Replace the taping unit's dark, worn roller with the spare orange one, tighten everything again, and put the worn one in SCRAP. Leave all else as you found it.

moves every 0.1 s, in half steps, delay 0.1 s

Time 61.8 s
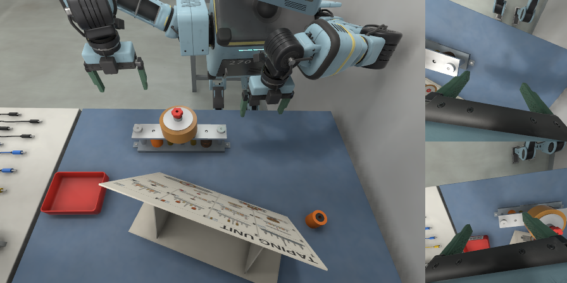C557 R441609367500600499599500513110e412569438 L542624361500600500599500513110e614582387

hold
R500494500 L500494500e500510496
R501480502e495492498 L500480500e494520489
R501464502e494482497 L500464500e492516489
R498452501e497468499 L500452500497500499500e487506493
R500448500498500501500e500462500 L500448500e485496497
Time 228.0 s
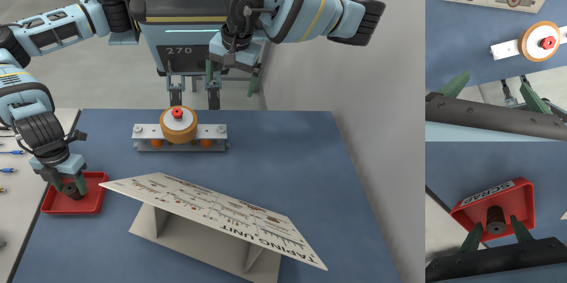C557 R405650304496595468599500488060e359591382 L517601364500600500410500543110e588564383

L520494508
hold
L500500500
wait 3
R500498502
hold
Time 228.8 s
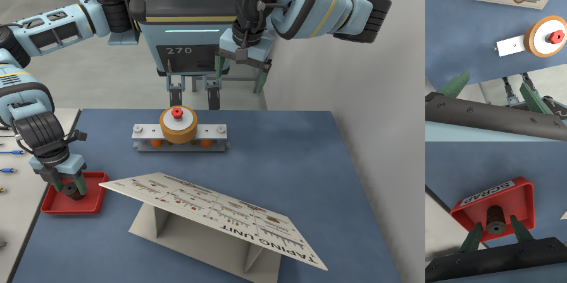C557 R405650304496595468599500488060e359591382 L521599365500600500410500543110e593564386

hold
hold
R500482500
R500460502500500500540
R502438506500500500540
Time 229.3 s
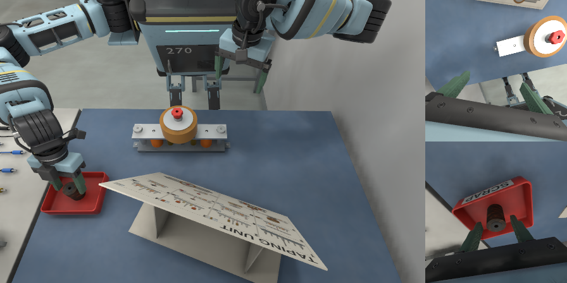C557 R405647304496595468599500488060e359590382 L521599365500600500410500543110e593564386

R502422514500500500540e494466510
R504422534500500500536
R506432548
R504452544
R502466530
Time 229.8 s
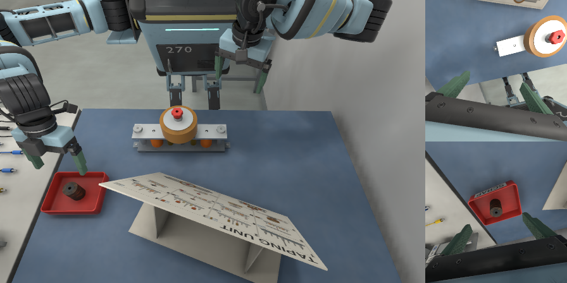C557 R406628313496594467599500488110e356583386 L521600365500600500410500543110e593564386

R502484516
hold
hold
hold
hold
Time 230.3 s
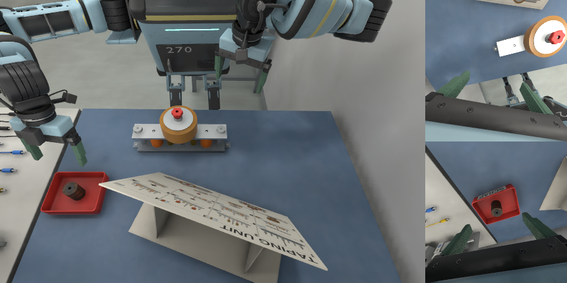C557 R406625316496595468599500488110e355582388 L521599365500600500410500543110e593564386

hold
hold
hold
hold
hold
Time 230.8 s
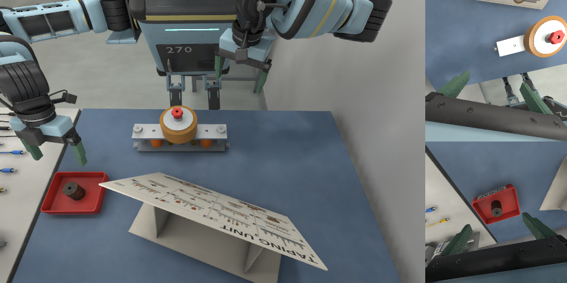C557 R406625316496595468599500488110e355582388 L521599365500600500410500543110e593564386

done
